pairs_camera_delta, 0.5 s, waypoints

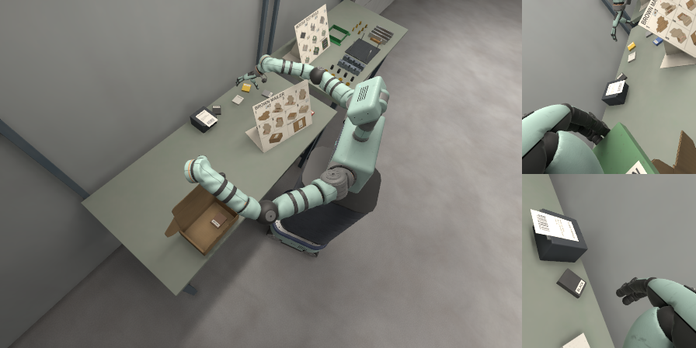R -82 -525 1514, -11 48 87, -99 -16 -4, 81, tips 12 -23 96, 18 102 96, 4 102 97. L -227 -11 1007, -11 48 87, 18 87 -46, 65, tips 13 1 105, 18 -77 106, 3 -77 105. Base. Camera 2045, 11 -48 -87

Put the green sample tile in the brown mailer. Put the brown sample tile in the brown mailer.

R: position x=+1 y=+1 z=-1 thumb thumb_x=+0 thumb_y=-1 thumb_z=+0 index index_x=+0 index_y=-1 index_z=+1 | L: position x=+30 y=+104 z=-5 rotation rx=+0.7 ry=-3.9 rz=-6.7 grip=-15 thumb thumb_x=+0 thumb_y=-14 thumb_z=+1 index index_x=+0 index_y=+7 index_z=+1 middle middle_x=+0 middle_y=+6 middle_z=+0 | base forward=+0 left=+0 turn_left=+0.0
